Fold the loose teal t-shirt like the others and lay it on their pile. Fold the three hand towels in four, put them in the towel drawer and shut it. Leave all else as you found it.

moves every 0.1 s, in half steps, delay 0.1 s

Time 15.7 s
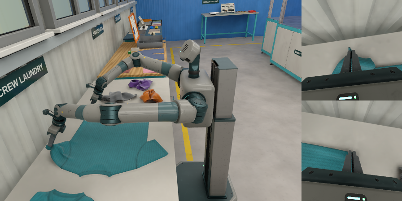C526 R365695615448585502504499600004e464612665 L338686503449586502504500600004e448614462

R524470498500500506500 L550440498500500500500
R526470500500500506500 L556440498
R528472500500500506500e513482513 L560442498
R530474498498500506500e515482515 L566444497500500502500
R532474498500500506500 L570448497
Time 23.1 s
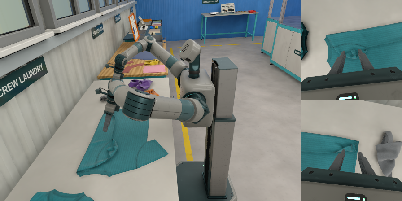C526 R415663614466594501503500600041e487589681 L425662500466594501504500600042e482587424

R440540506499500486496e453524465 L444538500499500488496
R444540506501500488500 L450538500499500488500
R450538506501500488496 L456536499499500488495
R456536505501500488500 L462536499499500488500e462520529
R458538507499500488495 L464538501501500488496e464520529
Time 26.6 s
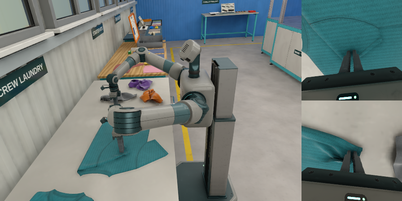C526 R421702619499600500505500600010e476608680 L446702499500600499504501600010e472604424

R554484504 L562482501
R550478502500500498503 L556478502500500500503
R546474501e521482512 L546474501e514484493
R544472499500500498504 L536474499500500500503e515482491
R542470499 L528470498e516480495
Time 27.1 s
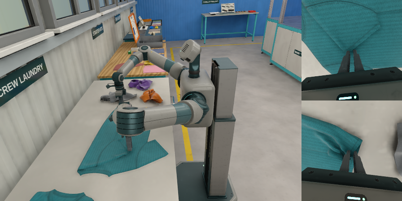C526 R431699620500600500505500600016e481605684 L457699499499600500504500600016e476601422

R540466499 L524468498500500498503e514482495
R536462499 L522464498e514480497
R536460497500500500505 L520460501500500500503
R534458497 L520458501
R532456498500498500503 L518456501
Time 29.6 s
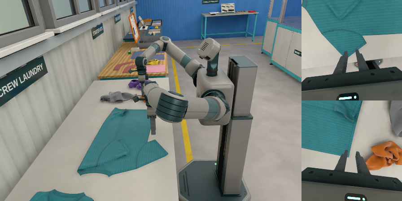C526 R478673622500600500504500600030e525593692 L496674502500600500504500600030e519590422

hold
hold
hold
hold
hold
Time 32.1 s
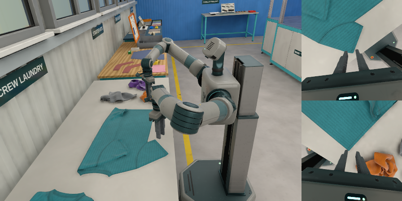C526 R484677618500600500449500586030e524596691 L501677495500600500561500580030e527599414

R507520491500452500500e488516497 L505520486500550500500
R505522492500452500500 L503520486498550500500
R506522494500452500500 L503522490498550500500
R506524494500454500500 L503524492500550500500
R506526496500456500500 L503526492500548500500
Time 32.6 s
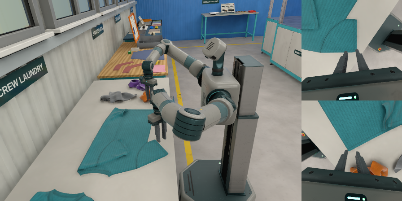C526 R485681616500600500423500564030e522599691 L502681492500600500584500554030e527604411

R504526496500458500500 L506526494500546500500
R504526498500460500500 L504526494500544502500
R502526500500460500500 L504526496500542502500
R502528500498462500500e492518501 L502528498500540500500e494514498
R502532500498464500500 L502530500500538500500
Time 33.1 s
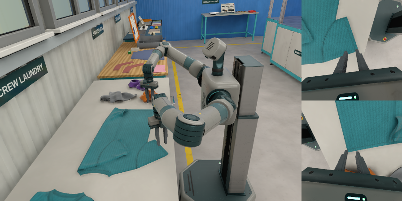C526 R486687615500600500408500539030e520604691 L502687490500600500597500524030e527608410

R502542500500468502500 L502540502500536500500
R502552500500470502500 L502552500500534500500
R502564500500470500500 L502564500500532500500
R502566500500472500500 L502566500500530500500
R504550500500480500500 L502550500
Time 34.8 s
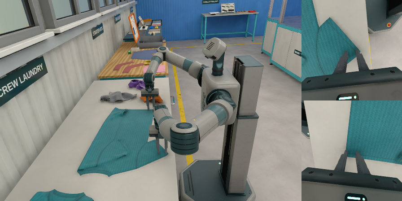C526 R486702615500600500401500511030e516612691 L502702490500600500600500493029e523616410

R496506500500500500493 L496502500500500500494
R494504500 L494500500
R492504501500500500492 L494500500500500500494
R494504500 L494500500
R494506500500500502497 L494502500500500500495
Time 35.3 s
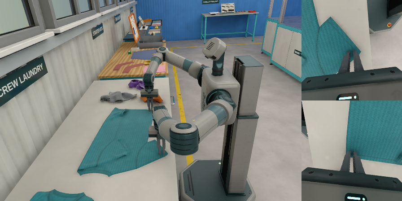C526 R485703615500600500401500511010e516613690 L501703490500600500600500493012e523617410

R494504500 L494504500
R492504501498500500495 L494504502500500500495
R492504501 L492504503
R492504501 L492504501
R494504500500500500500 L494504500
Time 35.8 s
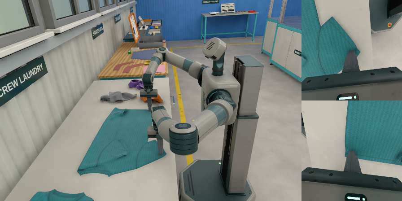C526 R483704615500600500401500511000e515613690 L500703491500600500600500493000e522617411

hold
hold
L500502500
hold
hold
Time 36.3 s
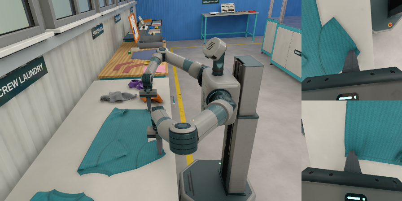C526 R483704615500600500401500511000e515613690 L499703491500600500600500493000e522617411

hold
R502500502 L500498500
R502496502 L500494500
R500492500 L500490500
R500488500500500500510 L500488500500500500510
R500488500 L500488500
R498490500500500502527 L498490500500500500536
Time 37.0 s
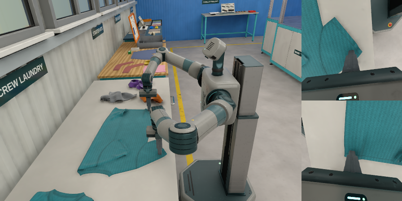C526 R482703615500600500401500511010e515613690 L499702490500600500600500493010e522616411

R494494500 L492492501
R490496499500500500509 L488496503500500500509
R490498499 L488498503
R494502498 L494502502
R498504500 L498504500
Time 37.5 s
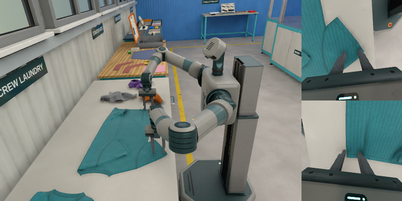C526 R481702615500600500401500511046e515613690 L497701491500600500600500493045e522616411

R502506500 L502506500
R502508502 L502508500
R502508500 L502508502
L502506502
hold
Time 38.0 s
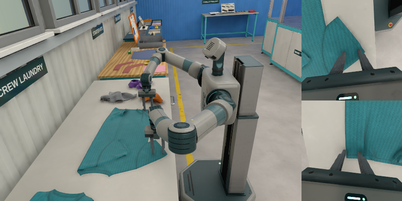C526 R480703615500600500401500511046e514614689 L497703491500600500600500493045e521617412

L502500500
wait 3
R504504502 L502502500
hold
R504506502 L502504500
hold
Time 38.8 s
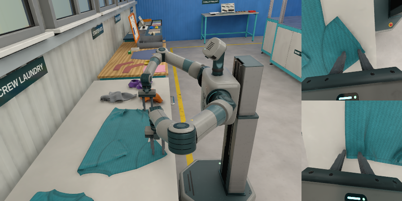C526 R480703615499600500401499511046e514614690 L497703491500600500600500493045e521617412

hold
R502506500500500500494 L500504500500500500493
R504506500
R504504500500500498493 L500504500500500500494
L498504500
R504504500500500498494 L498504500498500500494
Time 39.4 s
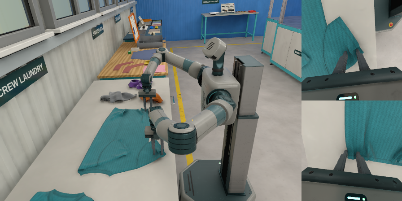C526 R481704615499600500401499511033e514614690 L496703491500600501600500493033e521617412

R506506500
R506506500500500498494 L498502500500500500494
hold
R506506502500500498494 L498504500500500500494
hold
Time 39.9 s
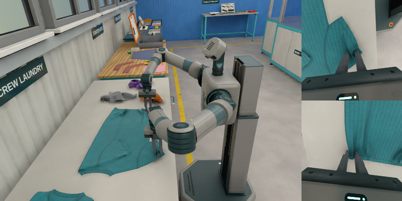C526 R481704615499600500401499511017e514614690 L496703491500600500600500493016e521617412

R506506502500500498494 L498504500500500500494
hold
R506506500500500498496 L498504500500500500496
hold
R506506500 L498502500
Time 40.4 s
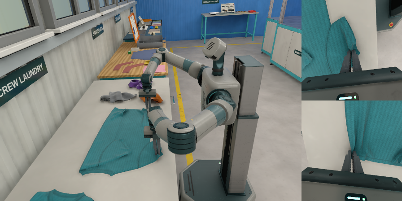C526 R481704615499600500401499511006e514614690 L495703491500600500600500493006e521617412

R506506500 L498504500
L496504500
hold
hold
hold
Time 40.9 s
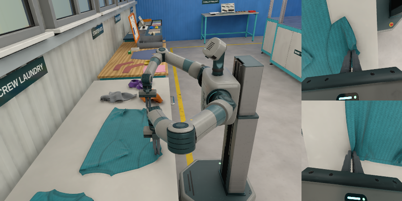C526 R481704615499600500401499511006e514614690 L495703491500600500600500493005e520617412

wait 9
R502500502 L496484502
R500494502 L488464503
R498488502 L482446503500500502495
R496484502 L478438504
R496480500 L476438504
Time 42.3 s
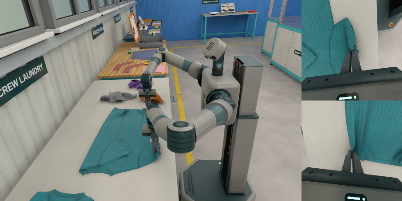C526 R481703615500600500401500511006e515613690 L493698491500600500600500493004e521614412

R494480500 L470440504
R490480501 L464440505500502500500
R488480503 L458440503e490466521
R486480503 L452440506
R484482503 L446440506498502500500
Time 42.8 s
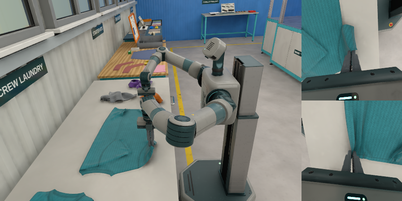C526 R479699615500600500401500511006e515612690 L486686492500600500600500492004e520608415

R482482503 L438444507
R480484503 L432448507
R478486504 L424454508500502500500
R478486502 L418460508500502502500
R476488502 L414468508e463482543
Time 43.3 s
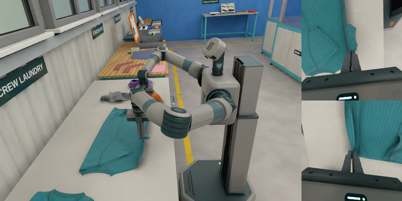C526 R475696616500600500401500511006e514611689 L472676493500600500600500491004e515604421

R474490504 L410476509500502502500
R474494504 L406486509
R474498504 L406496509500504502500
R474500504 L406506509
R474502504 L408514509
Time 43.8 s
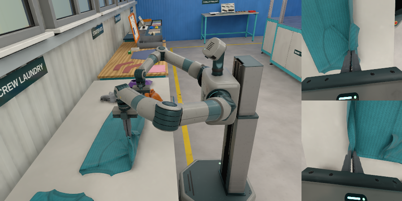C526 R469695616500600500401500511006e513611687 L453672495501600500599500489004e507603430

R476502504e489500487 L412522508498502502500e454514552
R476504504 L418528506e456516551
R478506502 L424536506498502502500e458522549
R480508501 L428542505e459530545
R482512501 L436548507500502502500e461534543
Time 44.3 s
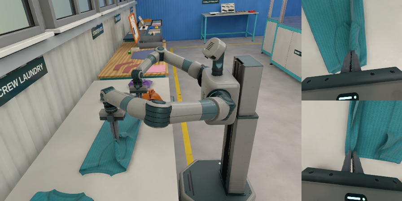C526 R464696617500600500401500511006e511611685 L436678497501600500599499488004e498606440

R484512503 L444552504500502502500e465534539
R488512503 L454554503
R490512501 L458554503
R492514501 L464554503
R492514501 L468556502500502502500
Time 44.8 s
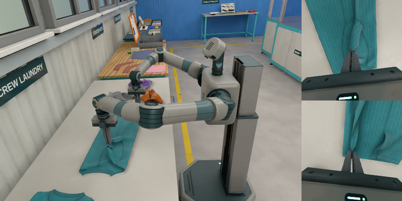C526 R461698617500600500401500511006e510613684 L425688498500600500599500487004e492613446

R492514501 L474558504
R494512500 L478556504
R498508500 L486538501
L494520500
hold
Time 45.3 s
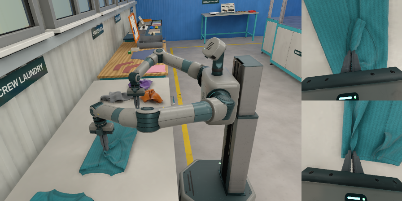C526 R459701617500600500401500511006e509614684 L420699498500600500599500486004e489619449

hold
hold
hold
R490500501500500500517 L490500501500500500520
R478498502500500500520 L478500502500500500523e486502529
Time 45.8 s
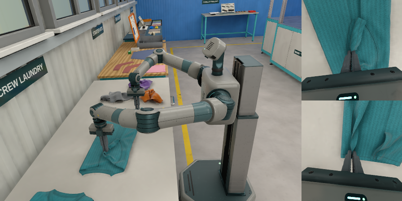C526 R459701618500600500401500511017e509614684 L420700498500600500599500486006e489620449

R470500500 L468502504e479510540
R466500501 L464502503e479510542
R468500500 L462502503
R468500500 L462502503
R466500503 L460502505500500504500
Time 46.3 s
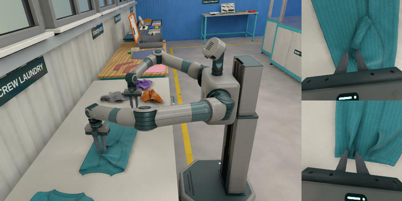C526 R453702618501600500401501511026e506615681 L412700499500600500599500486027e486621456

R464498503 L456500505
R458498503 L452498506500500506500
R456496501 L450498506501500508500
R456496501 L452498506501500510500
R460492503e482504475 L456496503499500510500
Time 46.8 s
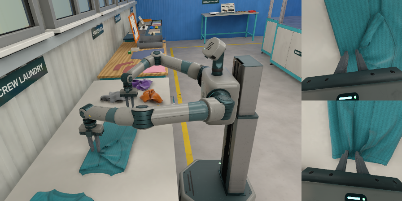C526 R444702618501600500401501511026e503617677 L402701500497600500599503486027e482624464

R468484502e484496475 L464488503499500510500
R476474500500500500503 L474478502499500508503
R482458497 L482462501501500508500
R486446495 L486448499500500506503e499476518
R492440495500502500500 L492440501
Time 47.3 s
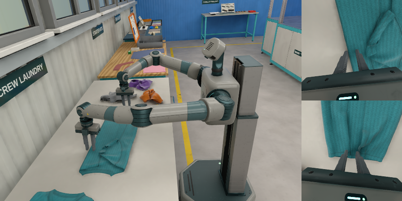C526 R439696618501600500401501511029e502614674 L396696500491600500599509486032e482623468

R495440492500504502504 L498440500
R501444492500506502500 L504446500
R505446490500508500500 L506448498500500498503
R507446487500508500500 L510448495500500496500
R509446487500508500503e499470484 L512448495500500494500
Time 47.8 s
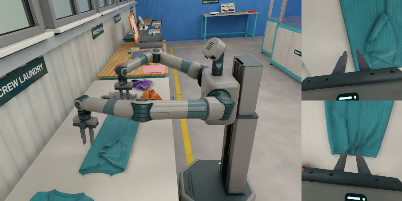C526 R438685617500600500401501515033e502609673 L396685500491600500599509486035e482617469

R511450485500508500500 L514448495
R513450483500508500500 L516450495500500496504
R515452483502508500500 L520452493500500496500
R517452481500508500504 L521454492500500496500
R519454481500508500500 L523456490500500496500
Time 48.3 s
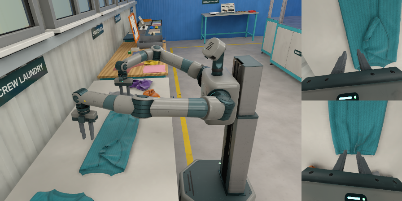C526 R440675613500600500402500520040e503603671 L399675499494600500599505486039e483612469

R521456480500508500500 L525458490500500496503
R520458478 L527458490500500496500e506476498
R522460478500506500500 L529458492500500496500
R524462478500506500500 L531460492500500496500
R526464478500508500504 L531462490500500496500
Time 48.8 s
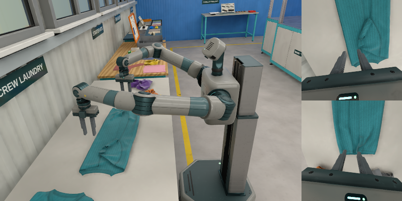C526 R444667609500600500403500525040e504599670 L404667497497600500599503486042e485607466

R528464478 L533464492
R528466478500506500500e503476488 L535466491500500496504
R530466478500506500500 L537466491
R530468478500506500500 L535468489500500496500
R523478484 L527476492
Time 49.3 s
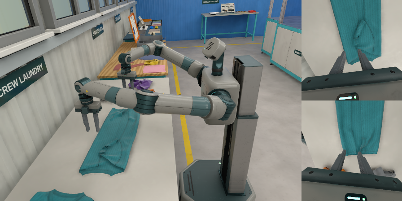C526 R449661605500600500404500529044e506593669 L410661495499600500599501486046e489603461

hold
hold
hold
hold
hold
hold
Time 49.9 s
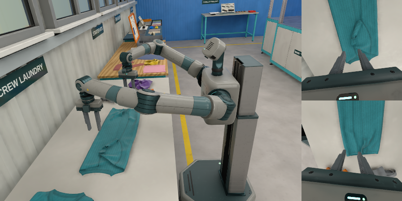C526 R451659604500600500405500530044e506593668 L412659495500600500599500486046e489602460

hold
B502497500
B508487500
B517474501
L499500510500500500500 B524462501
L497500512 B529455501
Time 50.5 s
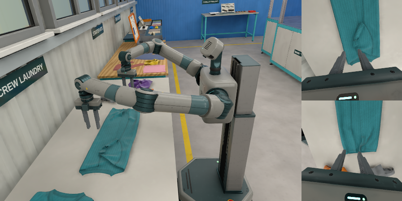C526 R445659612500600501405500530044e500593678 L406659504500600500599500486046e483602470

B531452500
B529455501
B524462501
B516474501
B508487500
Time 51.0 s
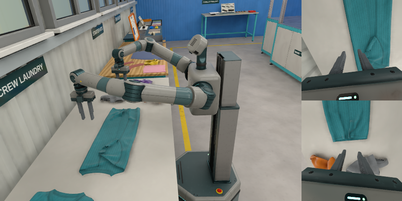C526 R432660635500600500404500530044e487592700 L393659526500600500599500486046e471602490

hold
hold
hold
hold
hold
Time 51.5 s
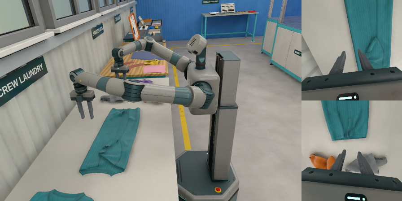C526 R432659635500600500404500530044e487593700 L393659526500600500599500486046e471602491

hold
hold
hold
hold
hold
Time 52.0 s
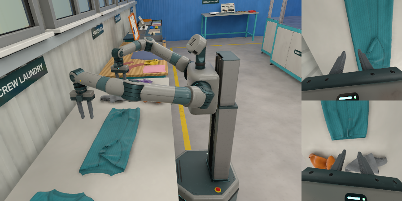C526 R432659635500600500404500530044e487593700 L393659526500600500599500486046e471602491

R514498495498508502500 L507498520500490502500
R527500490498516504500 L513498537502480502500
R539498485496522506500 L518498553502472504500
R543500485496524506500 L518498559504468504500
R543502485494526506500 L519500561504466504500
R541502483495528508500 L517500563504466504500e495492520
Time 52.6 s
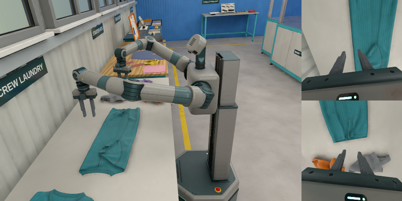C526 R437660633497600499409497541044e490591703 L395659534498600501600502501046e471601492

R541504483495530508500 L519502565504464504500
R543504483497530508500e515484509 L519500569504464504500
R545506483495530508500e515482507 L521502573504462504500
R543506483495532508500 L520502575504460504500
R543510481495534508500 L520504577504456504500
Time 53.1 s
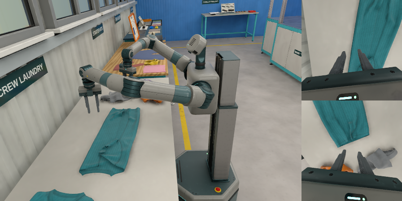C526 R445661630490599497419494559044e494587706 L399660548495600503596504527046e471598496

R541510481495534508500 L520504579504456506500
R541512481495536508500 L520506583504454506500
R539514481493536509500 L522508585504454506500e491488547
R537516483493538511500 L522508587504452506500e492486553
R533518484493538511500 L521510589506452506500e492484557
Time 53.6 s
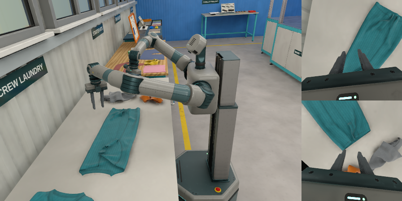C526 R453664626483598497437492577044e496584706 L402662564490599503583506556046e470596503

R529518484495538510500 L521510589506452506500
R525520482495538510500 L518512587506450506500
R521522482495538510500e494484476 L520512587504452506500
R517522485493538511500e494484474 L518514587504452506500
R513522487493538511500 L518514585504454506500
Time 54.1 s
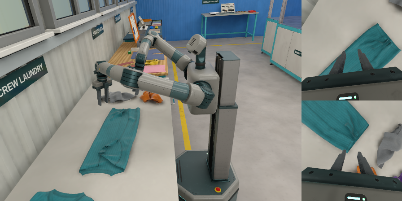C526 R458668623474597499461491592044e496581702 L406664582486599502559507581046e468593515

R511522487495536508500 L518514583506454506500
R507526487495532508500 L516520579506460504500
R503530488496528506500 L516528577508464501500e493510565
R501538490496524504500 L515540573510470499500
R501542492496520504500 L513548571510472499500
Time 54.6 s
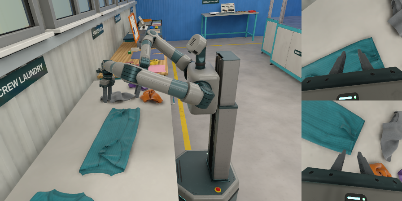C526 R459673620469595502484493598044e493580697 L409669599483599501533505594046e467593529

R501546492496518502500 L513558567510474499500
R501550492498518502500 L513564563508476499500
R502554494498518502500 L513568561508478499500
R500554494498518504500 L512570559508478499500e490540551
R500552494498516504500 L510570557508480501500e492540551
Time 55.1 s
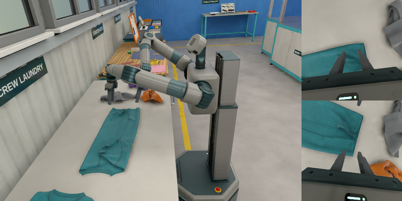C526 R459684619467594505497494600044e487585692 L411681612483599504516499599046e465600538

R500548494498514504500e472528476 L510566553508480501500e494540549
R500536494498510502500e481520481 L507546538
Re489512489 L505524520504492500500
hold
hold
